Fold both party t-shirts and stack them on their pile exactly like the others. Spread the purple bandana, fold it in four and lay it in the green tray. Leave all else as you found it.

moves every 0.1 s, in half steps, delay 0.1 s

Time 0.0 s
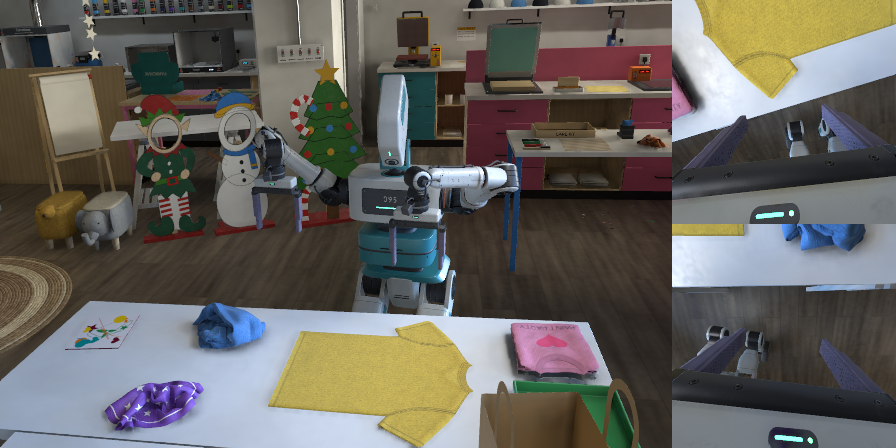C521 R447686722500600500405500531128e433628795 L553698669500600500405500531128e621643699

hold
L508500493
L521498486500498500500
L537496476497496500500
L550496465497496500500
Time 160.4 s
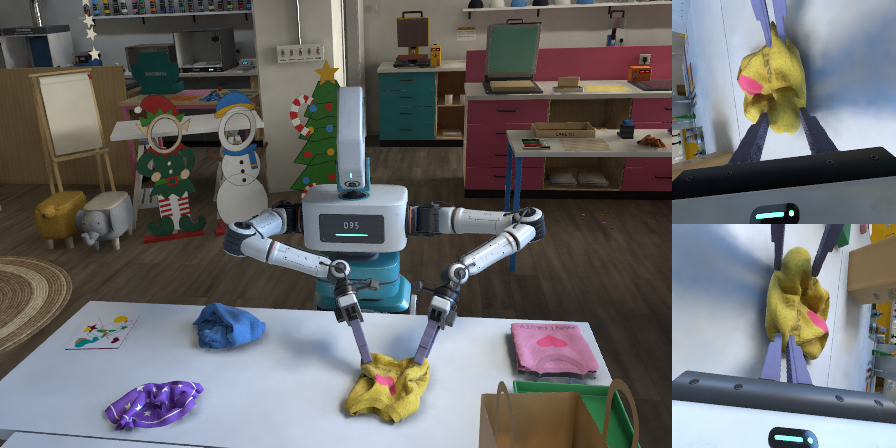C521 R514736601527566430489430430009e425669661 L545736595456567440512571570054e635672676

hold
hold
hold
L500500500500500500490
L500500500500500500490
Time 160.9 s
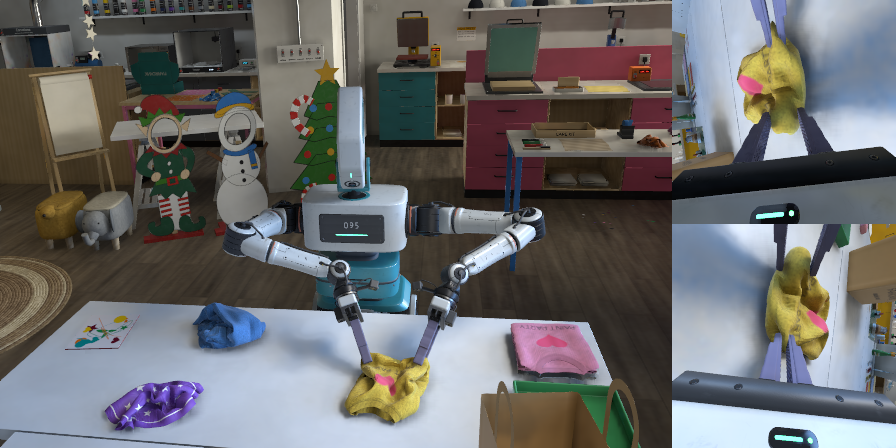C521 R514737601527566430489430430009e425669661 L545736595456566440512571570038e635672676

L500500500500500500494
hold
hold
hold
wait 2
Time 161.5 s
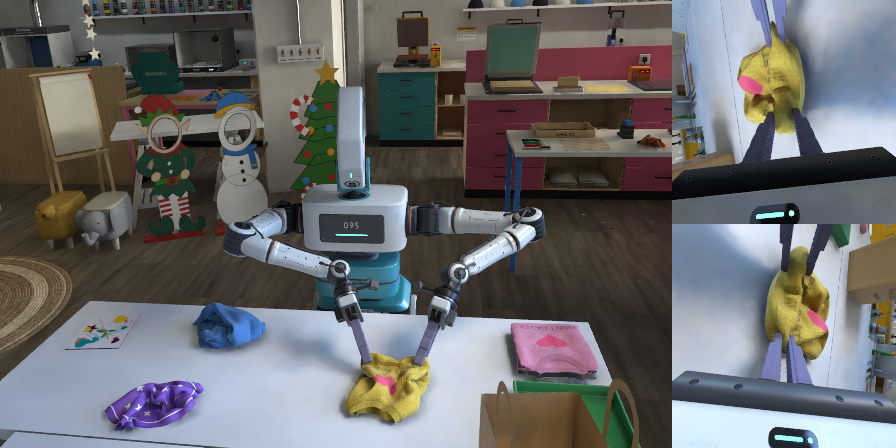C521 R514736601527566430489430430009e425669661 L545736595456566440512571570031e635672676

L500500500500500500490
L500500500500500500490
L500500500500500500494
hold
hold
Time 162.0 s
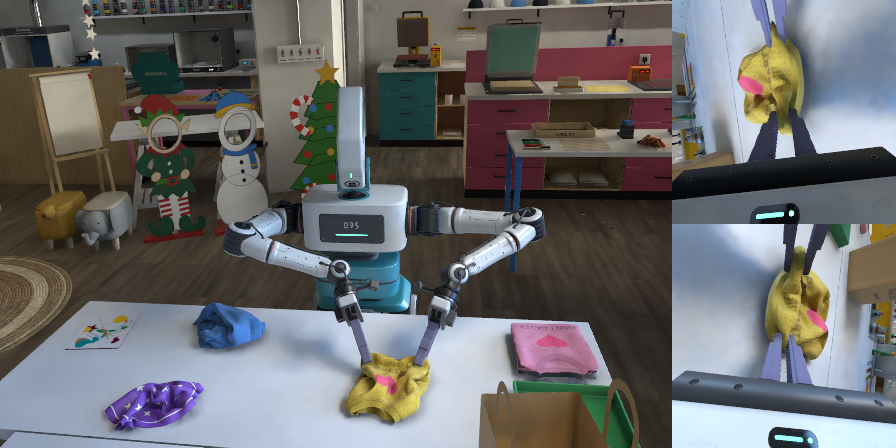C521 R514736601527566430489430430009e425669661 L545736595456566440512571570021e635672676

hold
hold
hold
L500500500500500500492
L500500500500500500492
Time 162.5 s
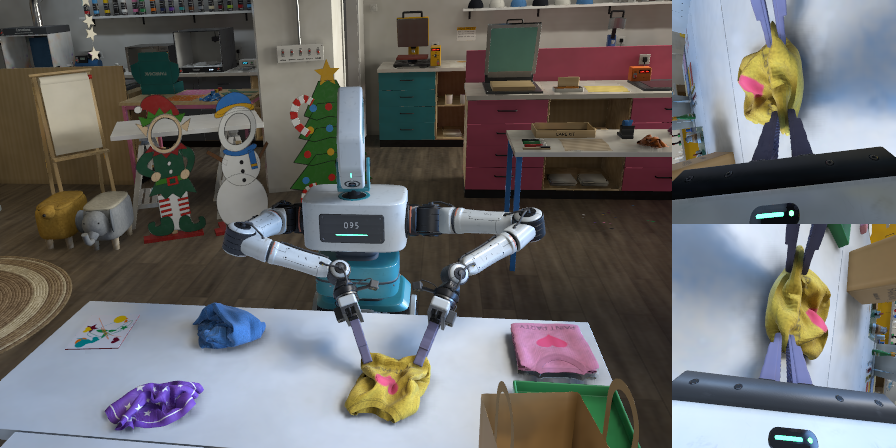C521 R514736601527566430489430430009e425669661 L545736595456566440512571570015e635672676

hold
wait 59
R500492500501500498500 L500492500503500500500
R498482499504500498500 L501482498504500501500
R496472499507500498500 L501472498507502501500
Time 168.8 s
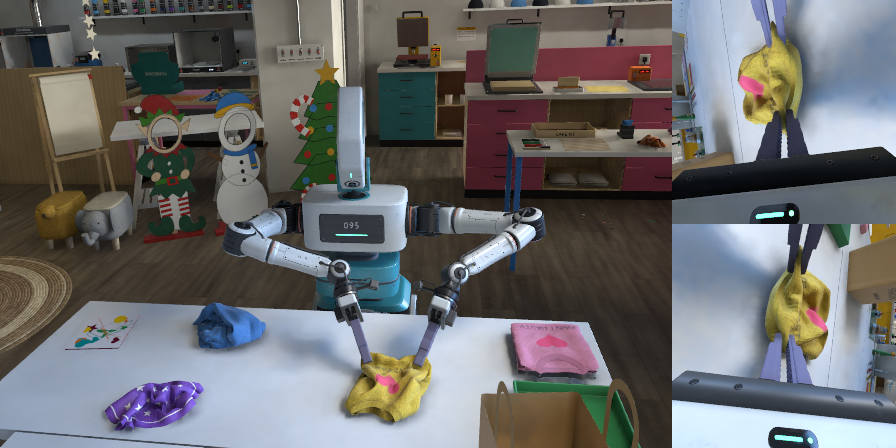C521 R514736601527566430488430430009e425669661 L545735595456567440512570570009e635671676

R496464499510498497500 L503466500512502501500
R495458496512498497500 L501460498513502500500
R494454495514498495500 L502456497513502500500
R495454496514498495500 L501454496514502501500
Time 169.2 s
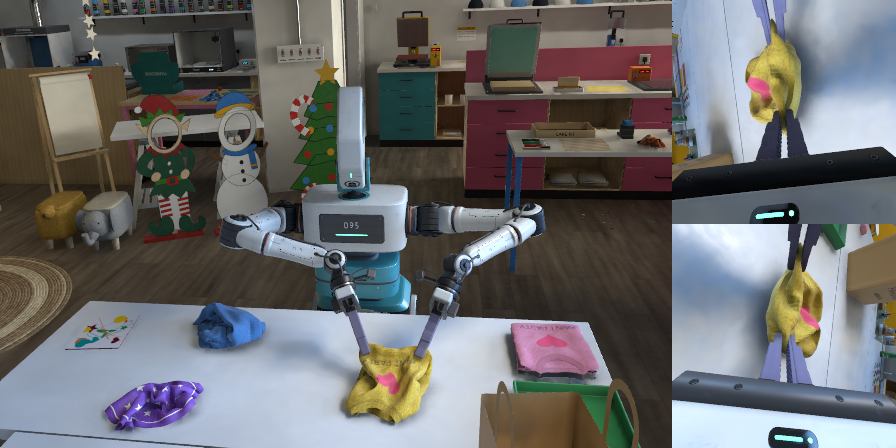C521 R513728600529570435488435425009e422663663 L546728594455571446512565575009e635668676

R495454496512498494500 L501452496514502501500
R495454493512498494500e493472512 L501454496514504501500
R495452493514498495500e497474510 L501454496513502503500
R496452492512498497500 L501454493513502503500
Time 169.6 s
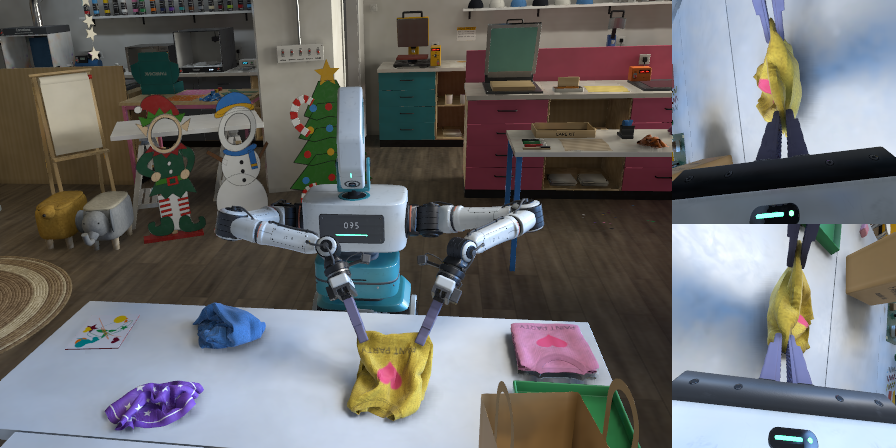C521 R512718599533575443486444418009e420658666 L546717593454576455513556581009e633664674

R496454489512500497500 L502456491514502501500e479474481
R495456486514500495500 L500456487516502500500e478472480
R495458486514498495500 L500456487516500500500e474474477
R494458485515498497500 L498458486514500501500e473476476
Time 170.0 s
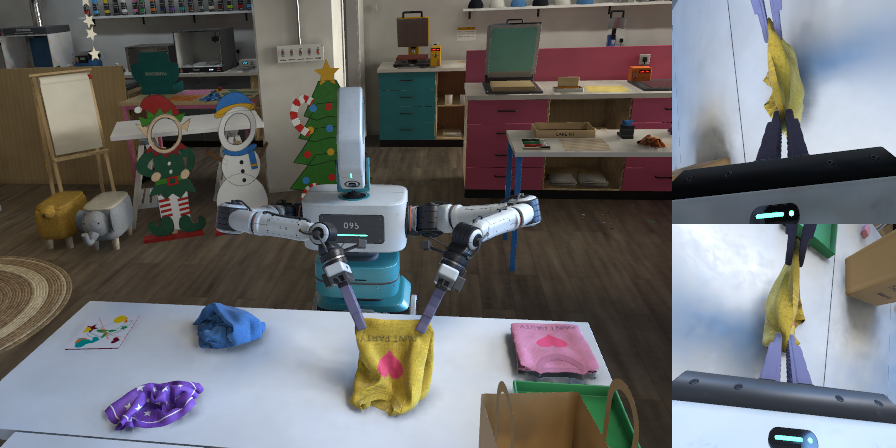C521 R511708597536579451485453413009e420655666 L546707591452580464514547587009e629659671

R494456485515500497500 L500458484514500501500
R496454489514500495500 L500456487514502501500
R496454492514500495500 L499454492514502501500
R497452495512500497500 L498454496513500500500
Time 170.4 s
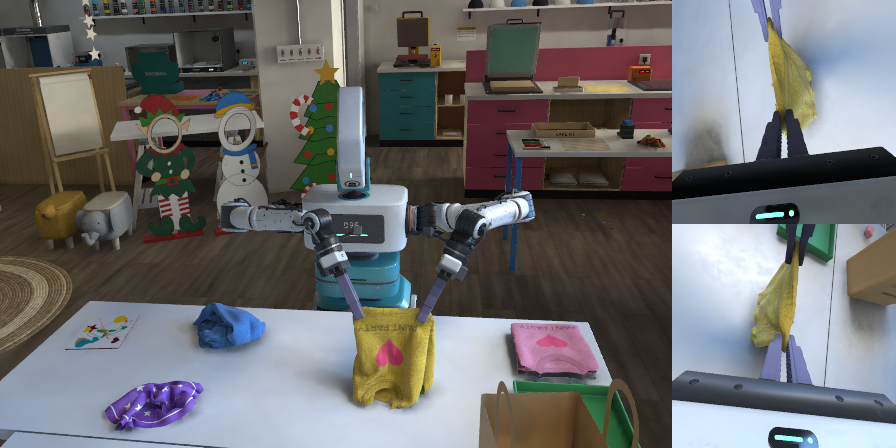C521 R510698594539583461485464408009e424654665 L546697589451583474515537592009e623654666

R500452500511500496500 L500452500513500500500
R499450504511500496500 L502452504513500500500e471476488
R499452507510500497500 L499452507510500500500e473474492
R499456507507500498500 L501456508508500499500e477478494
